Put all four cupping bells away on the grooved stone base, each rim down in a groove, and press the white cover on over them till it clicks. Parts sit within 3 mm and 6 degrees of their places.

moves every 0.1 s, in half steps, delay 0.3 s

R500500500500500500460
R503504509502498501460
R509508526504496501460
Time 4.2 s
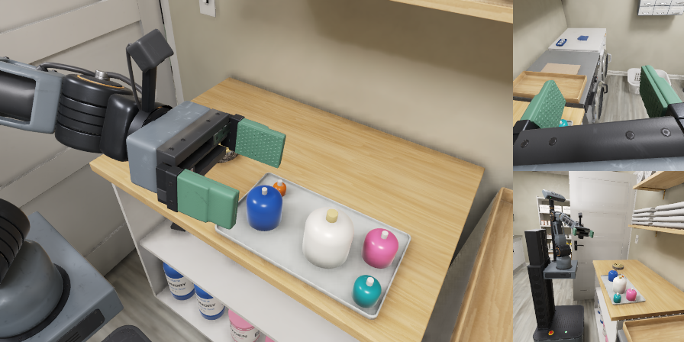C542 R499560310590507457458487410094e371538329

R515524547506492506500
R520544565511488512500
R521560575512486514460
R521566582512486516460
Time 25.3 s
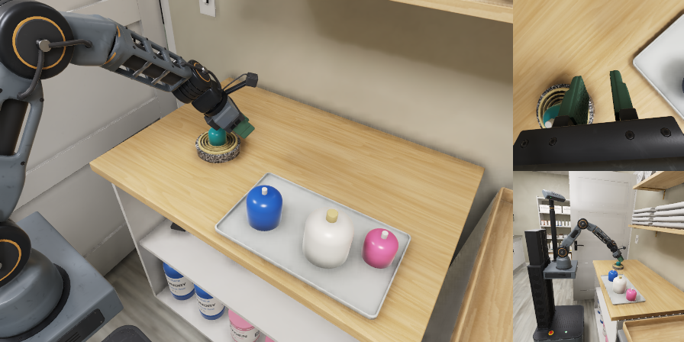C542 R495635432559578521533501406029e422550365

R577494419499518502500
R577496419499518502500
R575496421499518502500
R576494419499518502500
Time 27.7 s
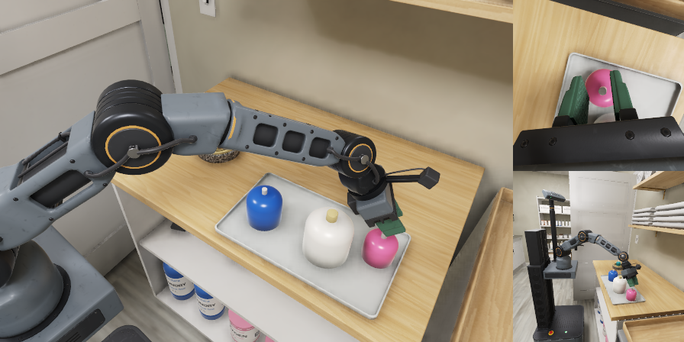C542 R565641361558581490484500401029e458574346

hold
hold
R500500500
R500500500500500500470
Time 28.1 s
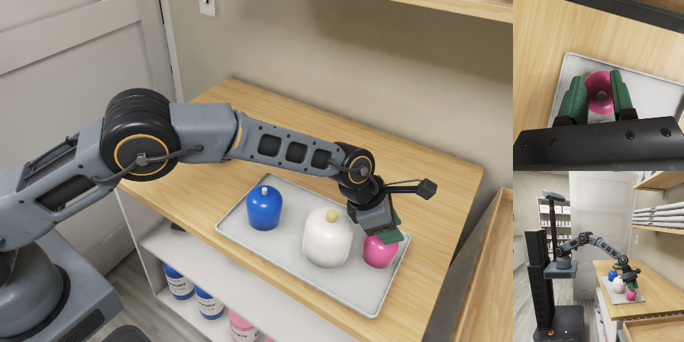C542 R565645361558581490483500401029e459575347

hold
hold
hold
hold
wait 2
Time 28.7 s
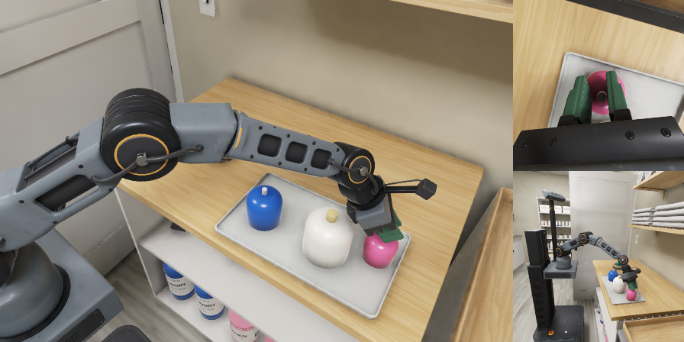C542 R565645361558581490483500401012e459575347

hold
R500480500
R500456500
R497428503
R491412508
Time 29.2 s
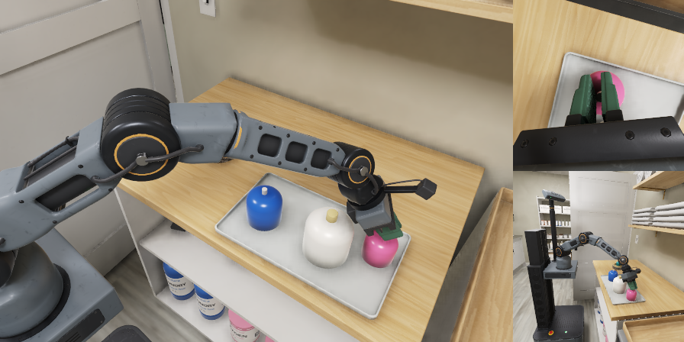C542 R565645361558581490483500401010e459574347

R482404517500496500500
R468408530500492500500
R453422544500490500500
R439438556500488500500
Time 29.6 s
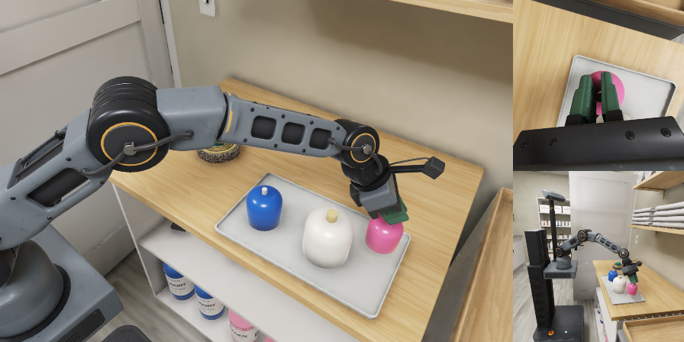C542 R564628362558581491484500401010e454567346

R429462566499484502500
R424482571499482502500
R421500574500482500500
R421508574500482500500
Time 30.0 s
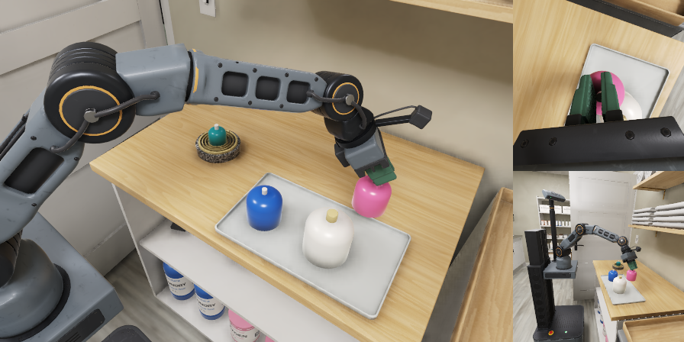C542 R552612373559580496493500400010e442555348

R421512574499480502500
R421514574501480503500
R421514574502478501500
R421512574500478500500
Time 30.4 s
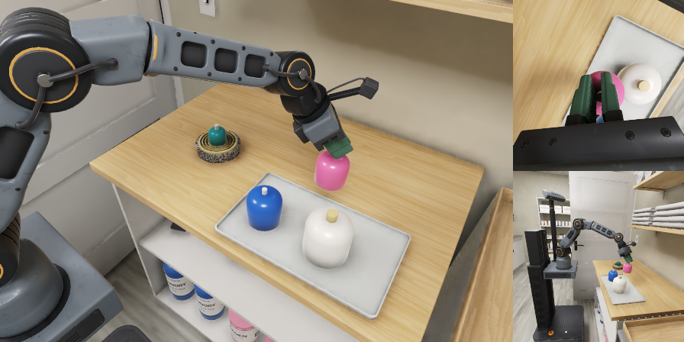C542 R535612389559580504507499400010e431548351

R421512574500478500500
R421514574500478500500
R421514574499476502500
R421512574499476502500
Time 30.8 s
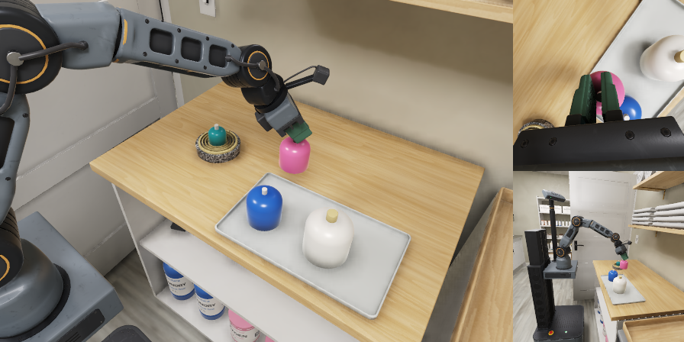C542 R517615405558580513523500403010e423544353

R423512572502476501500
R427510567502478501500
R441506555500482500500
R457504539500486500500
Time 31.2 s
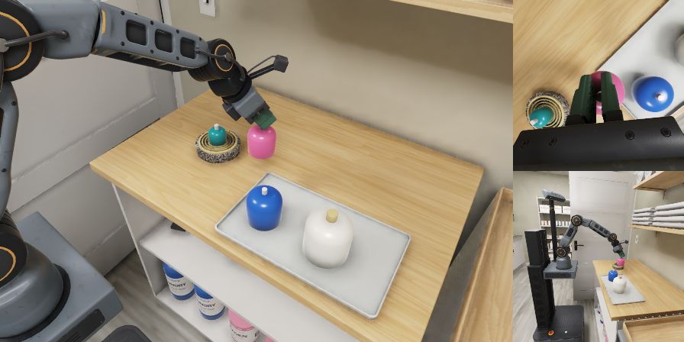C542 R499618421554581523539499408010e417543355

R477504520
hold
hold
hold
